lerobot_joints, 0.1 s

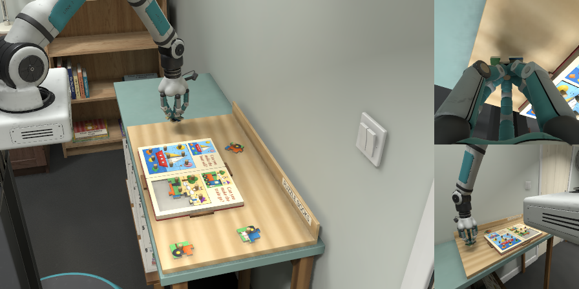R joints -35 48 99 0 32 153, 506 312 85, 1 0 -100, -47 -88 -1, 6, tips 0 -10 146, 10 -3 146, 7 9 146, -7 9 146, -10 -3 146. Torso joints 780. Base. Camera 228 -1215 911, 24 82 -53, 96 -27 1
{"j1.pos": -34.9, "j2.pos": 47.6, "j3.pos": 99.5, "j4.pos": -0.1, "j5.pos": 32.4, "j6.pos": 152.9, "grip.pos": 4, "thumb_x.pos": 0.0, "thumb_y.pos": -10.1, "thumb_z.pos": 145.6, "index_x.pos": 10.2, "index_y.pos": -3.2, "index_z.pos": 146.3, "middle_x.pos": 6.9, "middle_y.pos": 9.1, "middle_z.pos": 146.0, "ring_x.pos": -6.7, "ring_y.pos": 9.4, "ring_z.pos": 146.1, "little_x.pos": -10.1, "little_y.pos": -3.1, "little_z.pos": 146.1, "t1.pos": 780.1, "forward.pos": 0.0, "left.pos": 0.0, "turn_left.pos": 0.0}

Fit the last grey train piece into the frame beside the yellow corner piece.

{"j1.pos": -32.2, "j2.pos": 45.4, "j3.pos": 103.9, "j4.pos": -0.2, "j5.pos": 30.4, "j6.pos": 139.1, "grip.pos": 4, "thumb_x.pos": 0.0, "thumb_y.pos": 5.5, "thumb_z.pos": 135.7, "index_x.pos": -13.3, "index_y.pos": 4.6, "index_z.pos": 128.8, "middle_x.pos": -8.0, "middle_y.pos": -11.2, "middle_z.pos": 128.5, "ring_x.pos": 7.6, "ring_y.pos": -10.0, "ring_z.pos": 129.5, "little_x.pos": 13.9, "little_y.pos": 4.3, "little_z.pos": 128.1, "t1.pos": 780.0, "forward.pos": 0.0, "left.pos": 0.0, "turn_left.pos": 0.0}
